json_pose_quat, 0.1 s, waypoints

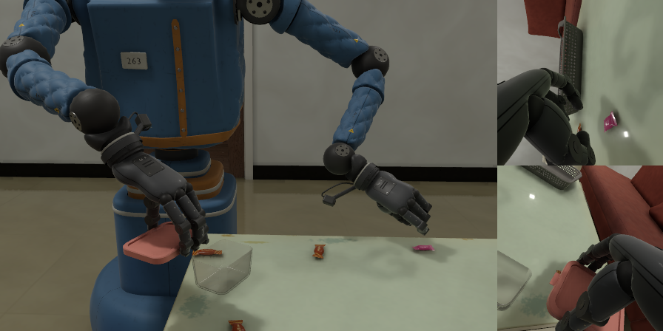R 631 134 148, -11 8 -99, 49 87 2, 79, tips 16 -1 125, 28 94 126, 6 94 124, -17 94 121. L 369 599 53, -16 69 -71, -91 -39 -17, 17, tips 17 -23 108, 26 -70 109, 6 -44 75, -13 -40 67. Camera 1277 289 436, -96 -6 -27, -6 100 -1
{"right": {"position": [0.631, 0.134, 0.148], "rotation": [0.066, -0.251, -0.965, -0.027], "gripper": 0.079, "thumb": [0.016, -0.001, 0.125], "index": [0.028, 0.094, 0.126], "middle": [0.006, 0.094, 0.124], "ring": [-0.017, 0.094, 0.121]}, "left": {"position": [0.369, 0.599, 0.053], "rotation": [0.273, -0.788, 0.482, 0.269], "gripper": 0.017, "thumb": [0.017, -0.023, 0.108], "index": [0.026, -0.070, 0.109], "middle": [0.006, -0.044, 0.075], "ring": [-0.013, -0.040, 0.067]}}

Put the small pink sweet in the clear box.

{"right": {"rotation": [0.070, -0.250, -0.965, -0.028], "gripper": 0.064, "thumb": [0.019, 0.043, 0.122], "index": [0.026, 0.071, 0.127], "middle": [0.006, 0.078, 0.123], "ring": [-0.017, 0.086, 0.121]}, "left": {"rotation": [0.273, -0.788, 0.482, 0.268], "index": [0.026, -0.070, 0.108], "ring": [-0.013, -0.041, 0.067]}}
